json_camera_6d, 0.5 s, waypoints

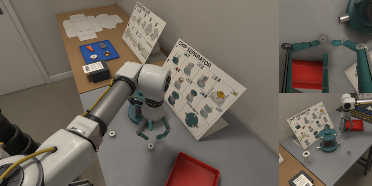R 50 165 682, 2 69 72, 80 -44 40, 37, tips 0 -25 199, 22 12 200, -21 12 200. Base. Camera 705, -1 -70 -72
{"arm": {"position": [0.050, 0.165, 0.682], "rotation": [-0.596, -0.573, 0.563, 0.803, -0.441, 0.401], "gripper": 0.037, "thumb": [0.000, -0.025, 0.199], "index": [0.022, 0.012, 0.200], "middle": [-0.021, 0.012, 0.200]}, "base": [0.000, 0.000, 0.000]}

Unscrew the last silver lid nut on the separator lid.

{"arm": {"position": [0.063, 0.036, 0.660], "rotation": [0.563, -0.598, 0.571, 0.826, 0.396, -0.401], "gripper": 0.037, "thumb": [0.000, -0.025, 0.199], "index": [0.021, 0.012, 0.200], "middle": [-0.021, 0.012, 0.200]}, "base": [0.001, 0.000, 0.000]}
